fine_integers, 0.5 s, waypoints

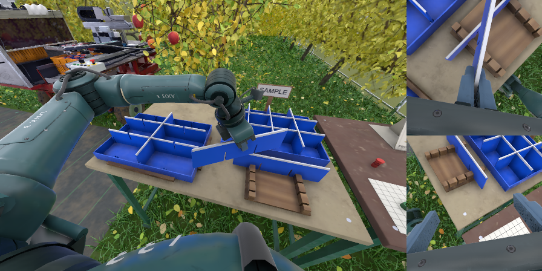R 338 -418 245, 49 58 -65, 87 -37 33, 110. L 437 -12 172, 23 -36 -90, -84 -54 0, 4. Base. Camera 111 22 476, 73 20 -65, 27 -96 0
33769,-41808,24514,-21439,-16470,-12230,11000,43682,-1193,17221,25191,-13859,5702,355,0,0,0

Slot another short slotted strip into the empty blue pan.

33747,-41780,24536,-21439,-16472,-12235,11000,49717,14336,17563,29243,-5988,6513,0,-5,17,0
